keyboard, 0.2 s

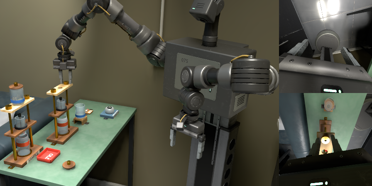R -370 558 1533, 0 100 0, 100 0 -1, 35. L 196 620 1001, 0 100 0, -74 0 68, 110. Base. Camera 853, 1 37 93, 100 -3 0

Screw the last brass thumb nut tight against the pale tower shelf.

-
